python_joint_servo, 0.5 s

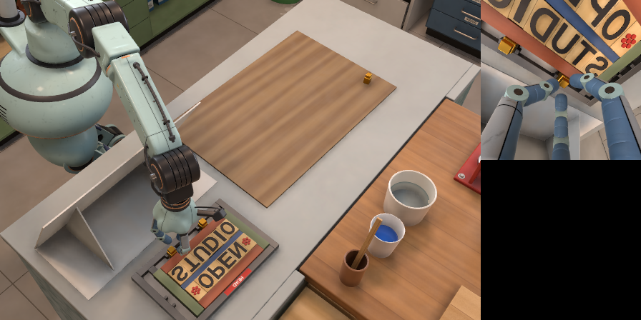R joints 96 65 47 4 70 65, -106 -681 71, -7 2 -100, -95 -31 6, 19, tips 0 -11 147, 20 11 149, -16 10 149. Torso joints 279. Base. Camera -364 -1230 1116, 38 48 -79, 79 -61 1
arm.servo_j([1.669, 1.138, 0.817, 0.064, 1.216, 1.136])
arm.gripper.move(0.019)
arm.move_thumb(0.000, -0.011, 0.147)
arm.move_index(0.020, 0.011, 0.149)
arm.move_middle(-0.016, 0.010, 0.149)
torso.move(0.279)
base.move(0.000, 0.000, 0.000)

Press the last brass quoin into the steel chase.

arm.servo_j([1.677, 1.111, 0.817, 0.115, 1.222, 0.403])
arm.move_index(0.018, 0.010, 0.147)
arm.move_middle(-0.018, 0.011, 0.146)
